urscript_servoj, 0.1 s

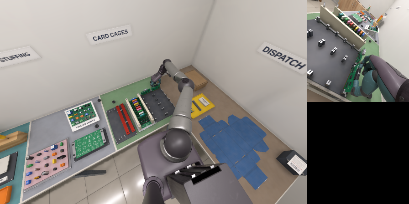R joints 37 93 71 32 -38 89 -109, 650 -131 66, 0 2 -100, -15 99 2, 23, tips 17 20 106, 17 72 108, 6 44 74, -10 40 66, -21 39 59. Torso joints 807. Base. Camera 9 128 824, 52 -19 -84, -34 -94 0
servoj([0.6418, 1.6232, 1.2378, 0.5580, -0.6697, 1.5477, -1.9097])
rq_move(195)
set_thumb([0.017, 0.020, 0.106])
set_index([0.017, 0.072, 0.108])
set_middle([0.006, 0.044, 0.074])
set_ring([-0.010, 0.040, 0.066])
set_little([-0.021, 0.039, 0.059])
set_torso([0.807])
set_base([0.000, 0.000, 0.0000])

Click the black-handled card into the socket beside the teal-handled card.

servoj([0.6412, 1.6255, 1.2371, 0.5556, -0.6705, 1.5469, -1.9116])
rq_move(234)
set_thumb([0.016, 0.024, 0.106])
set_index([0.017, 0.068, 0.106])
set_middle([0.006, 0.044, 0.072])
set_ring([-0.010, 0.040, 0.064])
set_little([-0.021, 0.039, 0.057])
set_base([0.000, 0.000, -0.0001])
